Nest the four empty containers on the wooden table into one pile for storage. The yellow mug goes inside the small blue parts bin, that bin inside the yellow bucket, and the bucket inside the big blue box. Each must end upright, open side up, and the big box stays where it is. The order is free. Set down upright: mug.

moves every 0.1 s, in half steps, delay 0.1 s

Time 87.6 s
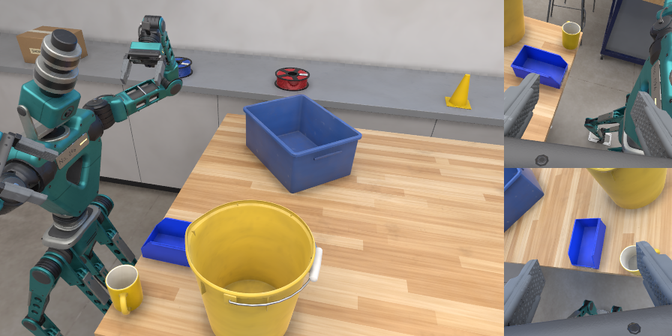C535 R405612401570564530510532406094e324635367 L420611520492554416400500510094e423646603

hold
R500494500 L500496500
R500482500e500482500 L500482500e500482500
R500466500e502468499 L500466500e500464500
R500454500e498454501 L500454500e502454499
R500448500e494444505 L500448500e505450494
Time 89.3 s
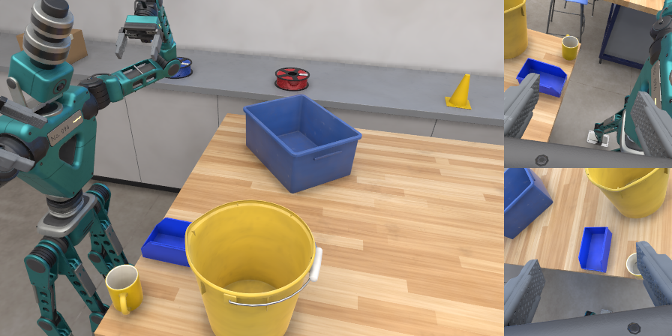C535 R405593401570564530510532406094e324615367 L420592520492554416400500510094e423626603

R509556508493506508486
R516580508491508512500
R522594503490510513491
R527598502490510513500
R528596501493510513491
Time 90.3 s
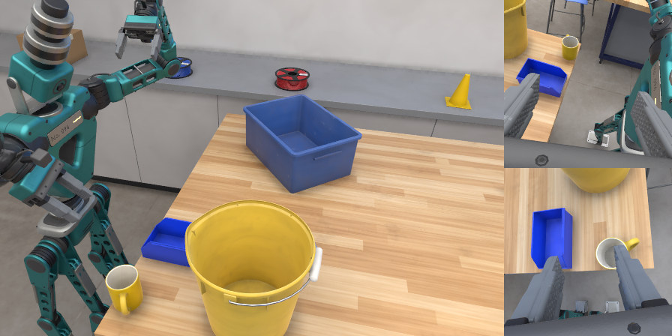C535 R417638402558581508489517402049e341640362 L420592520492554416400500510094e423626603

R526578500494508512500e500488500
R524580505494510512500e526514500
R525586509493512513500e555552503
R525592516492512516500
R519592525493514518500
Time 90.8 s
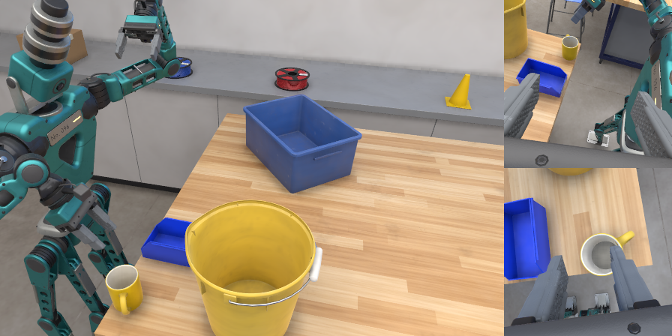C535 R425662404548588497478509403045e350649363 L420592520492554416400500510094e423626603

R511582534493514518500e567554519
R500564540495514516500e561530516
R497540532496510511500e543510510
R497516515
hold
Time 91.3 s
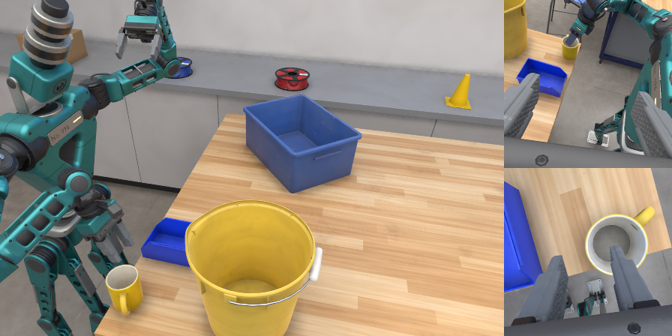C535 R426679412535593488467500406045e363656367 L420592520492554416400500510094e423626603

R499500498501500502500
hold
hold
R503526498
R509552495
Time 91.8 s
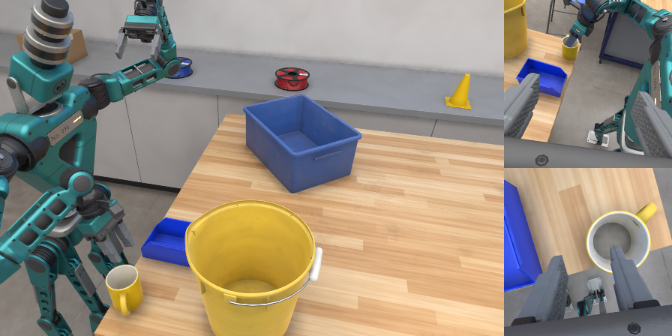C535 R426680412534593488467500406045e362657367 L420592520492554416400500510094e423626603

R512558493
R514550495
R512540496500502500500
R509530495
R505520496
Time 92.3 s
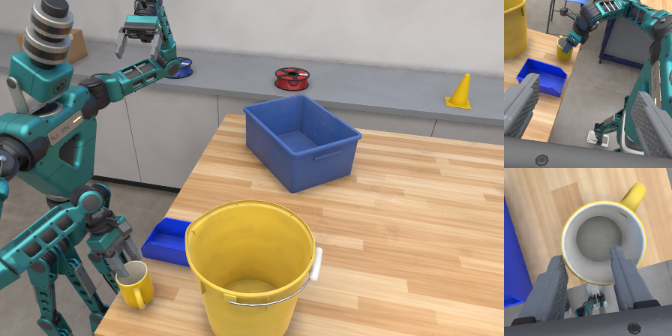C535 R429692411534593488466500406045e360660367 L420592520492554416400500510094e423626603

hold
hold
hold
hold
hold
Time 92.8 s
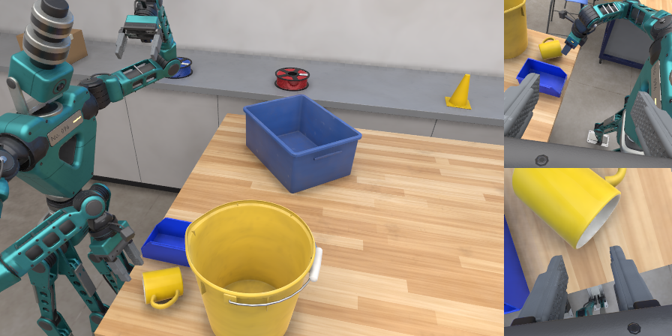C535 R430695410534593488466500406045e360661367 L420592520492554416400500510094e423626603

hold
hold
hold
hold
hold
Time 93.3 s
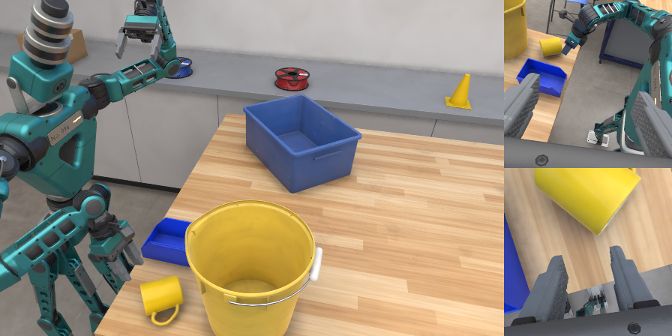C535 R430695410534593488466500406045e360661367 L420592520492554416400500510094e423626603

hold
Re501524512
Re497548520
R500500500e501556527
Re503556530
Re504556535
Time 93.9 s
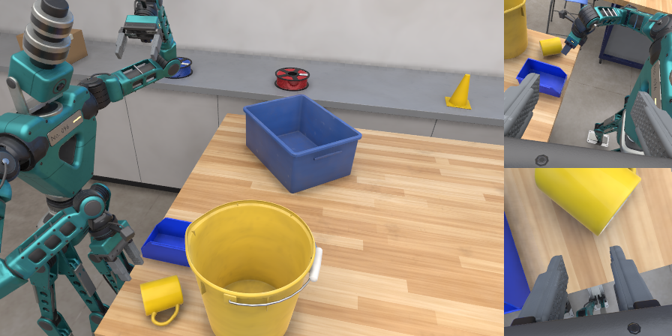C535 R430695410534593488466500406045e360672373 L420592520492554416400500510094e423626603

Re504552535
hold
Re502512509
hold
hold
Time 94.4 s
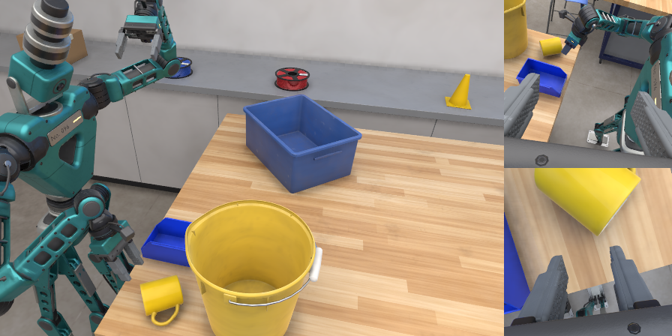C535 R430695410534593488466500406045e360679378 L420592520492554416400500510094e423626603

R499502496499498498500
R497502480501492492500e455474474
R495502461504484482500
R493502455505480476500
R494502459503478475500
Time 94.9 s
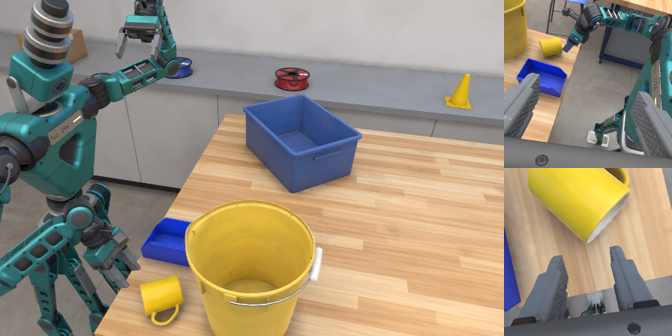C535 R429695403545589494476505403045e345671371 L420591520492554416400500510094e423626603

R497504467503478475500
R499506476502478476500
R500510480500478474500
R499512486500478474500
R498512491499478476500
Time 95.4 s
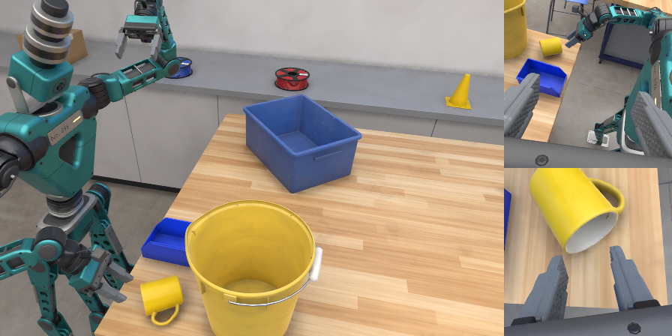C535 R429697397565576508499510401045e323668374 L420592520492554416400500510094e423626603

R500510497499478476500
R502510503499478476500
R503510508498478474500
R504508515496478475500
R505506519496478475500
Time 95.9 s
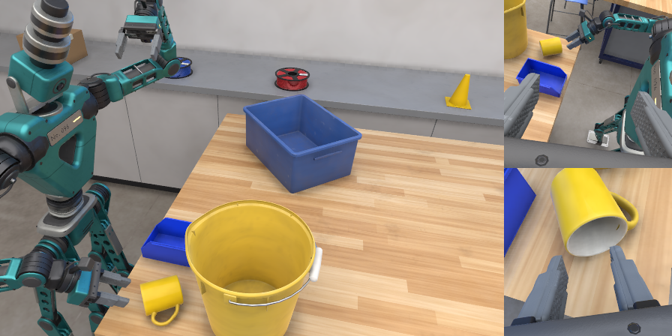C535 R429700398577560520520507402045e314671380 L420592520492554416400500510094e423626603

R505502524496478475500
R504502522496480478500
R503500513497488487500e498494497
hold
R501500502
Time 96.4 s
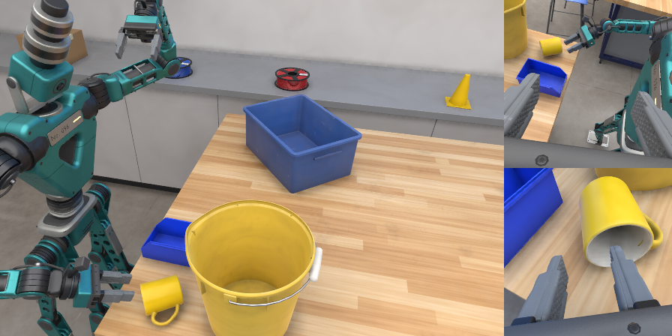C535 R430700402582547532536500407045e311670381 L420592520492554416400500510094e423626603

hold
R504502502
R518510507500498500500
R533518513
R539520515
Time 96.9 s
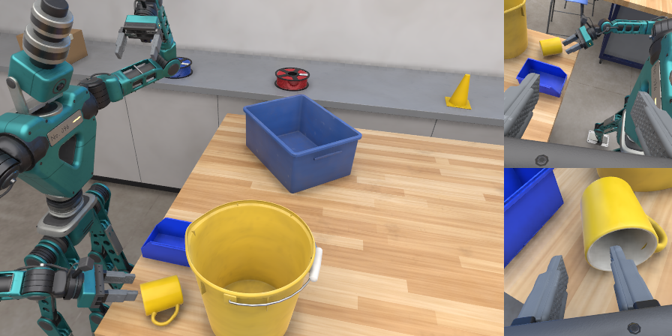C535 R433702404582547532537500407045e313671380 L420591520492554416400500510094e423626603

R537518515
R529516511500498500500
R519512508
R511506504
hold
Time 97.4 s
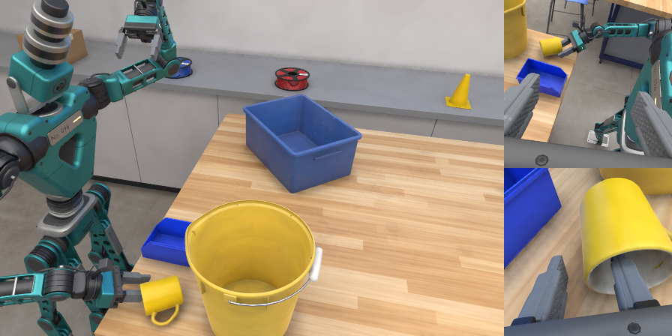C535 R441706407582547533538500407045e323677379 L420592520492554416400500510094e423626603

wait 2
R500500500500500500460
R500500500500500500460
R500500500500500500460
R500500500500500500465
hold
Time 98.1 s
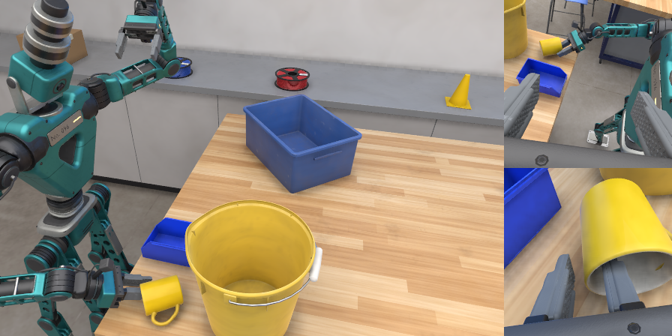C535 R441706407582547533538500407022e323677379 L420592520492554416400500510094e423626603

hold
hold
hold
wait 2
R497486502496492511500
R495470506491482522500
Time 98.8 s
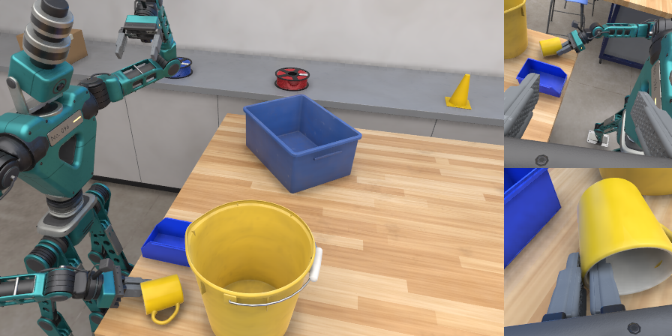C535 R441706407581548533538500408011e324675378 L420592520492554416400500510094e423626603

R496458508487478523500
R495456509484478522500
R493458510484478522500
R494460512486478521500
R494462515483480521500
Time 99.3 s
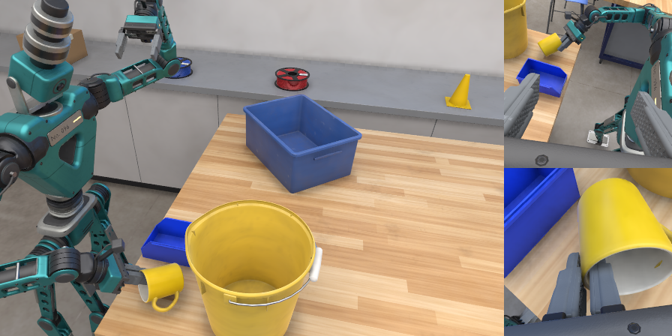C535 R439696410559570540556500417011e337662367 L420592520492554416400500510094e423626603

R495462516483480521500
R495462519482478519500
R495462519482478519500
R496464521481478517500
R495464524479478516500
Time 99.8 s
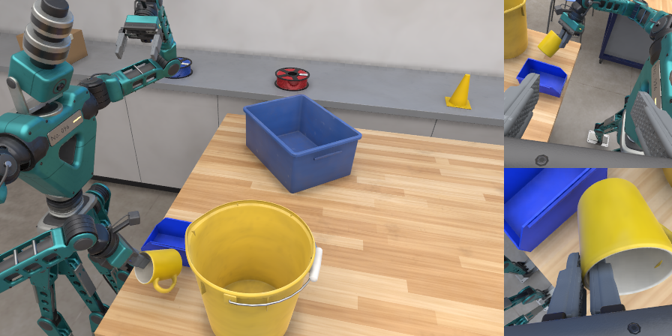C535 R437686414534587536572500431011e356663368 L420592520492554416400500509094e423626603

R495466524479478516500
R497468525477478515500
R498472527477480515500e580482519
R498472530477480513500e571470516
R498474530477478513500e565464516
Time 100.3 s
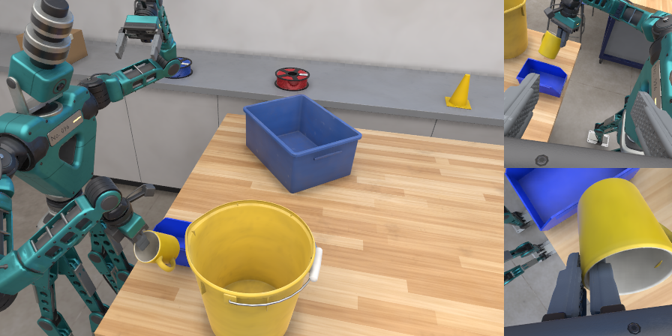C535 R436678421513597520585500447011e378659373 L420592520492554416400500510094e423626603

R498476530476478511500e567458522
R500480530475478509500e564456524
R500482533475478509500e559446525
R501486534475480509500e554436524
R504488535475480507500e550434529
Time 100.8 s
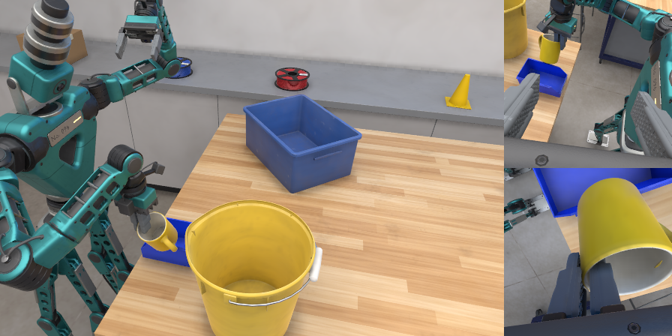C535 R435673430500600497594499466011e395645379 L420592520492554416400500510094e423626603

R504490535474480505500e548436533
R505494536474478505500e550436542
R506498538474478505500e549444553
R509500538472480504500e547452557
R509506538471480502500e544456564
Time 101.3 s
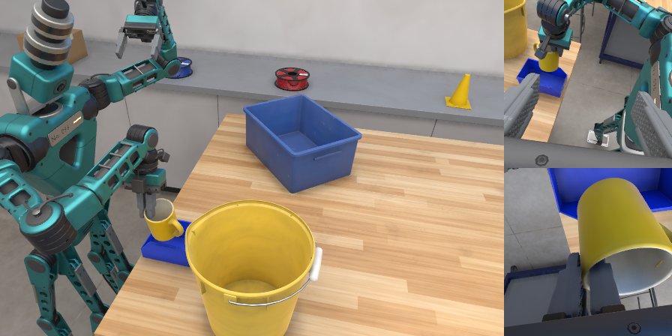C535 R436672439497596473599498484011e405632389 L420591520492554416400500510094e423626602

R511508537474480500500e538460562
R505506524484488499500e521478537
hold
hold
hold
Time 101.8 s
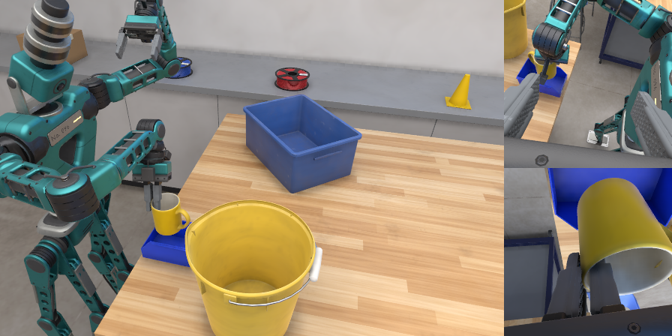C535 R438673446501590456600498497011e413624401 L420592520492554416400500510094e423626603

R500520503e500498500
R500544503e502494506
R501560502e502490506
R501564502500500500500e505488514
R500560500e507492515
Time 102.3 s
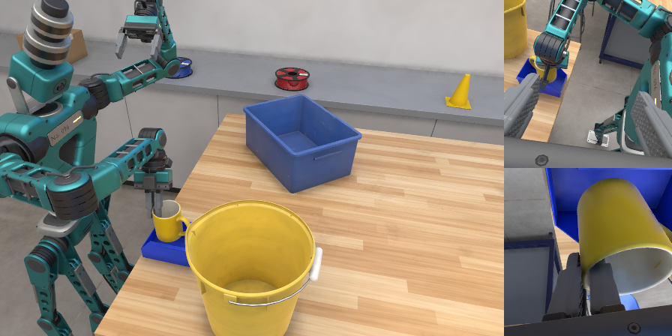C535 R438682446501590456600498497011e413624401 L420592520492554416400500510094e423626603

R500552500e505508506
R500540500e505516506
R498528501
R498514501
hold
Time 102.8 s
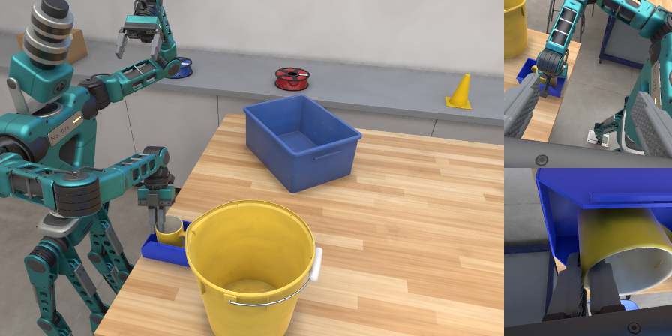C535 R438696446500590456600498497011e415625404 L420592520492554416400500510094e423626603

R500500500
hold
R500502500500500500527
hold
hold
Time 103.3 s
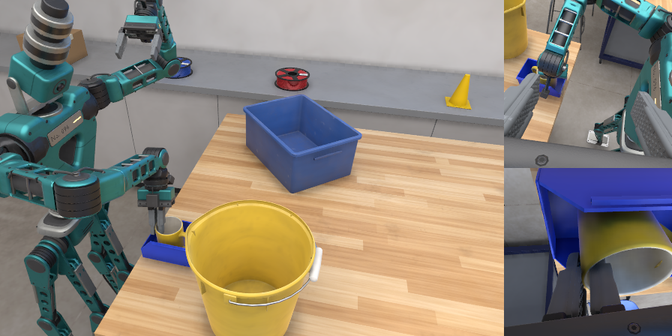C535 R438696446501590456600498497020e415626404 L420592520492554416400500510094e423626603

hold
hold
hold
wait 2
R501472514
R504442528e505460524
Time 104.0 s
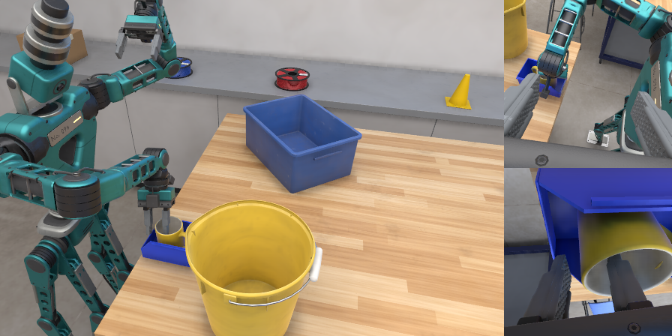C535 R438696446501590456600498497038e415626404 L420592520492554416400500510094e423626603

R517428535506508498500e503452523
R531428534514516495505
R543430523518522491500
R550432512520524490507
R553432500521526489500
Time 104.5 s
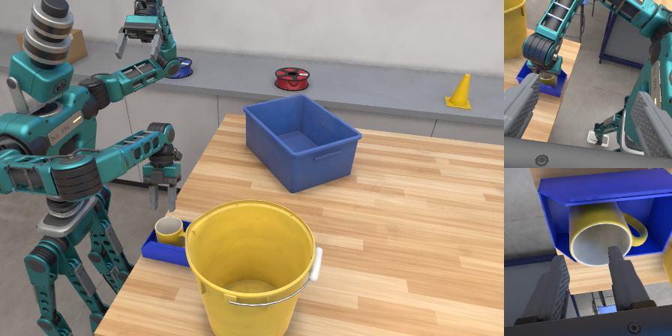C535 R446676454500594466599494484045e414615407 L420592520492554416400500510094e423626603

R550432489522526486503
R550434479521526484500
R549436472519526483503
R547438466519526483500
R547442459518526481503
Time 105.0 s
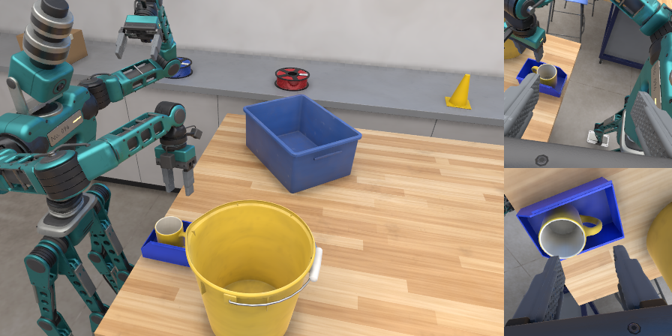C535 R459658450507599485590487458051e409610400 L420592520492554416400500510094e423626603

R546444452517526479500
R544450449516526478500
R544456446514526479500
R544464446513524477500
R544472446512524476500
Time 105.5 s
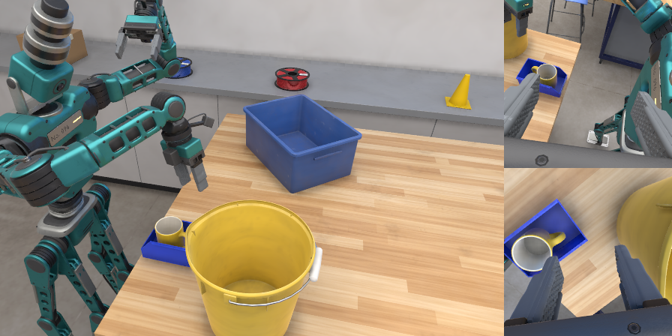C535 R472644436524597497573480435054e403609392 L420592520492554416400500510094e423626603

R545480447510524474500
R545492450508524474500
R541502458507522477500
R525504476503514485500
hold
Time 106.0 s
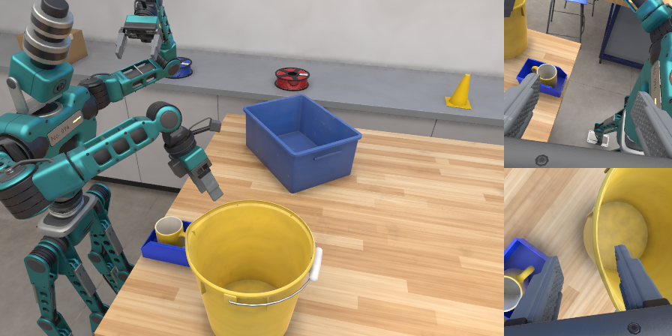C535 R484641424544590498552472419054e399611387 L420592520492554416400500510094e423626603

hold
hold
R512522499
R522542499
R526552498
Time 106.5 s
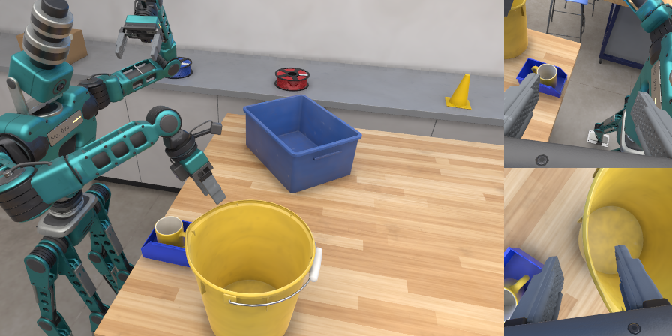C535 R486644423545589497551471419054e400613387 L420591520492554416400500510094e423626603

R526552498e512516506
R523546497
R519538498
R514530499
R510522500
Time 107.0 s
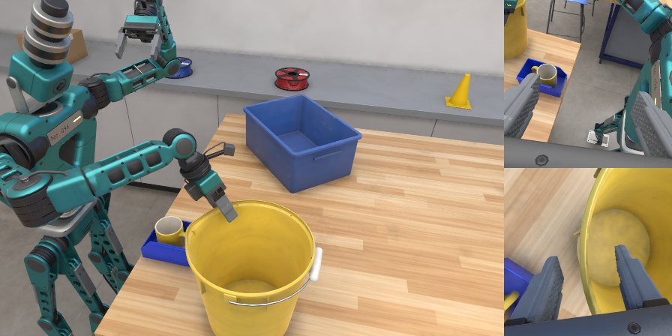C535 R492656423545589497551471419054e403618389 L420592520492554416400500510094e423626603

R504512499
hold
hold
R500500500500500500460
R500500500500500500460
R500500500500500500460
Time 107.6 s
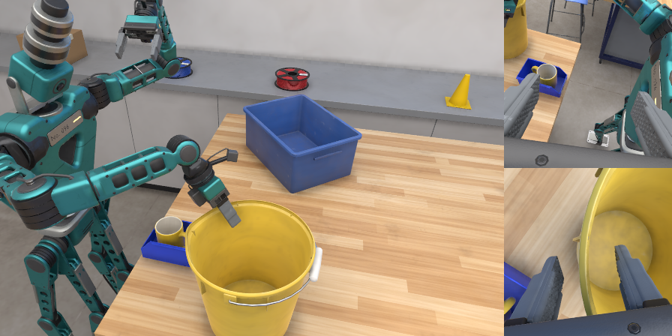C535 R493659423545589497551471419050e404618389 L420592520492554416400500510094e423626603

R500498500500500500460
R500498500500500500464
hold
hold
hold
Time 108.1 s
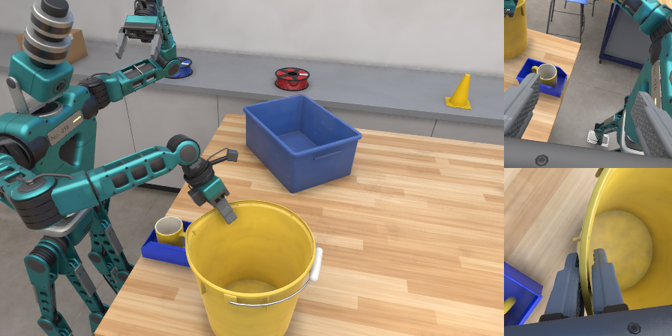C535 R493659423545589497551471419013e404618389 L420592520492554416400500510094e423626603

R500500500
hold
hold
R509486518502494499500
R518472537502486499500
R520464563499482498500
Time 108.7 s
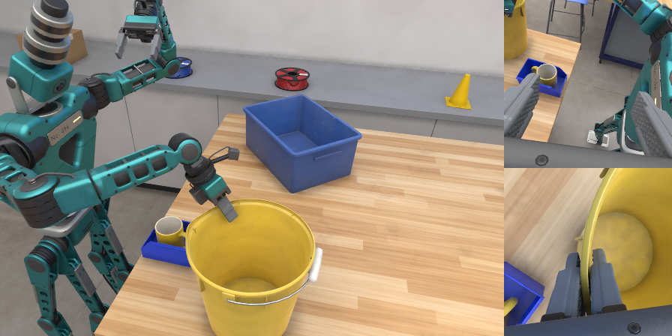C535 R494657425544590500554473420013e405618390 L420592520492554416400500510094e423626603

R516462576496482498500
R508466590496480495500
R503474593495482494500
R498482595496484495500
R495484595498484497500
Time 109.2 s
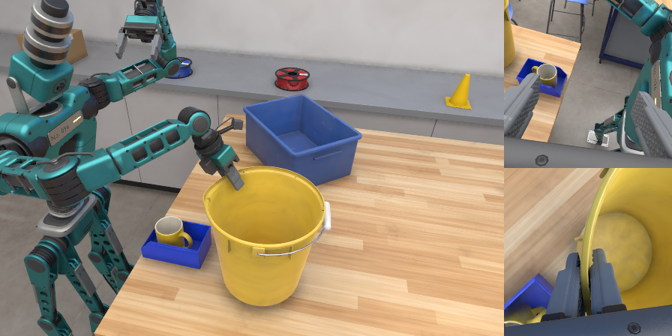C535 R496649451544589508568472432013e413614405 L420592520492554416400500510094e423626603

R490490596498484497500
R485492595498484497500
R479494594498486497500
R472496592496486495500
R467502591496484495500
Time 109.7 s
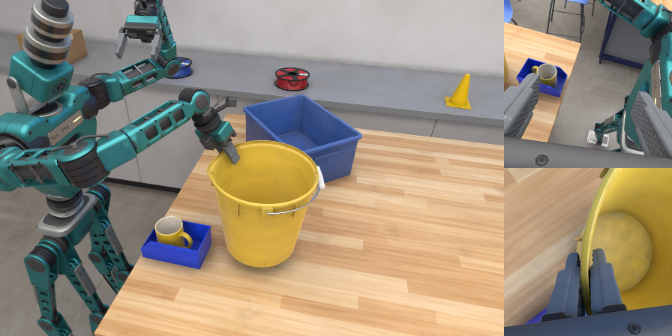C535 R491648477543589514577472443013e417613417 L420592520492554416400500510094e423626603

R461504588498484497500
R453508584498484497500
R447510579498484497500
R437514569498484497500e500494513
R431518558498484497500e499496506
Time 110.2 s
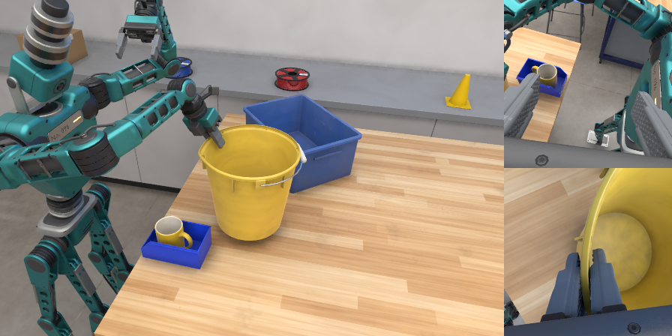C535 R477652499540589520585472455013e419612425 L420592520492554416400500510094e423626603

R429520542498484497500e498496497
R430518531499486498500e496496488
R439516516499490498500e495496484
R448514507498492497500e496498485
R460510500498494497500e496498485
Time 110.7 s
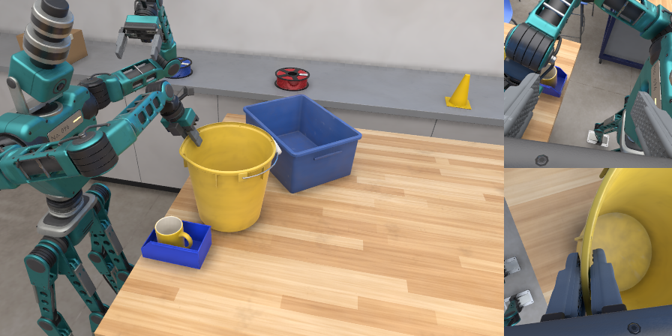C535 R460657507538589525589472465013e418612423 L420592520492554416400500510094e423626603

R470506500498494497500e496498488
R484504499e497498492
R494500499e498498494
Re500498500
hold
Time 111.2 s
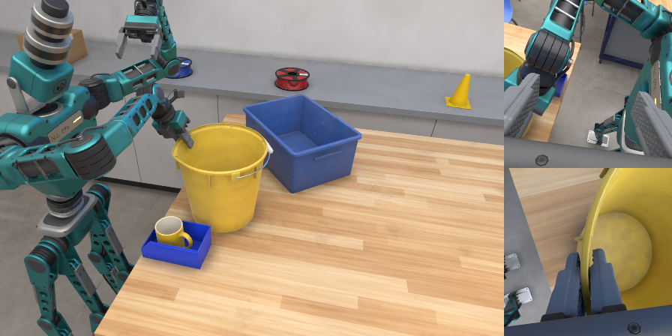C535 R455658507538589525590471468013e418612421 L420591520492554416400500510094e423626603

R500500500501500502537
hold
hold
hold
hold
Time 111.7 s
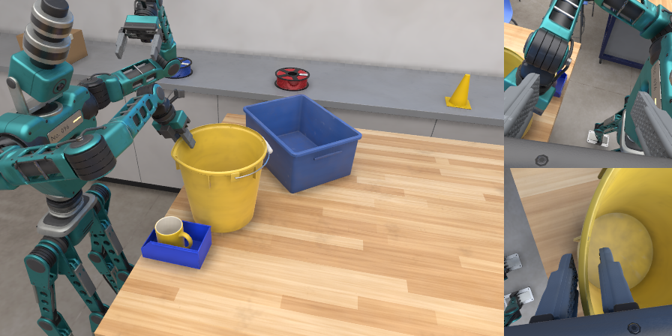C535 R455658507537589526590472468029e418612421 L420592520492554416400500510094e423626603

hold
hold
hold
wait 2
R490474493
R476448485
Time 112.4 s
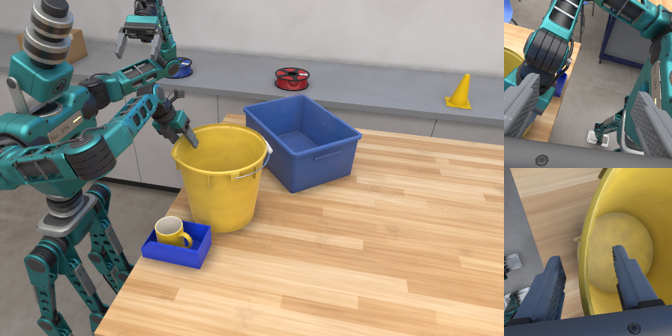C535 R455658506537589526591472468050e418612421 L420592520492554416400500510094e423626603

R465432477500506500500
R456430473500512503500
R453446468499522506500
R455466464498530507497
R462484461499534508500e478468484
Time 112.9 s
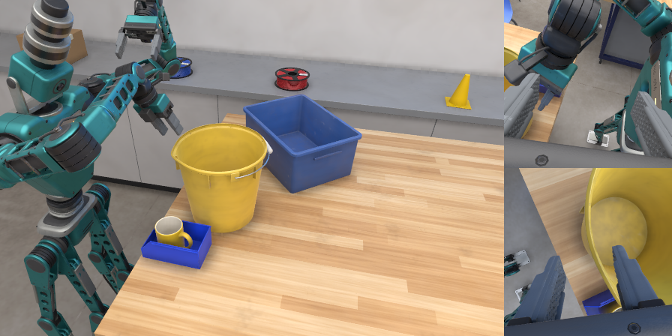C535 R443641498538590520585474454050e412601415 L420592520492554416400500510094e423626603

R470494458499534508500
R476506455500534507500
R485516454502534509500
R491524452502534509500
R497530450502534509500
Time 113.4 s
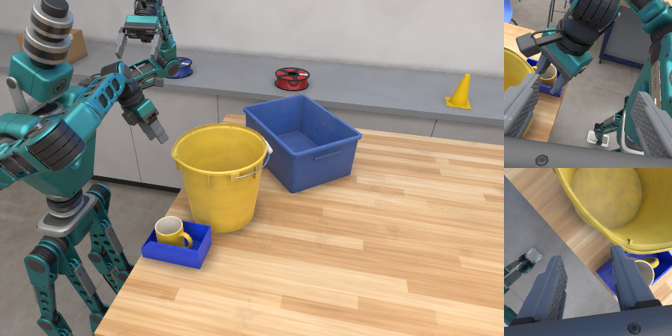C535 R437642487536593509570480431047e408598410 L420592520492554416400500510094e423626603

R501538449502534509500
R505544448502534509497
R509548445503534508500
R510552444503534508500
R512554443505534506500
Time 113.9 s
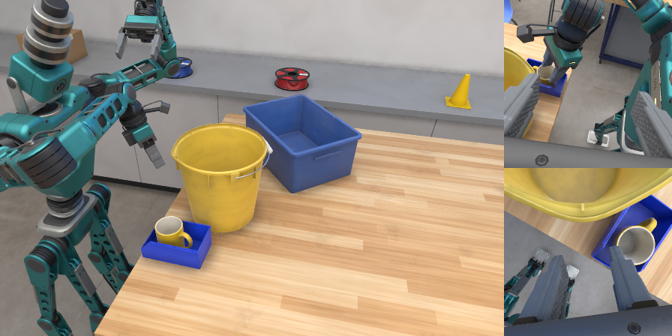C535 R439654472530595501545487412044e406603401 L420592520492554416400500510094e423626603

R513554442504534505500
R512554440504534505500
R511554441505534506500
R509550443506534505500
R508548441506534505500
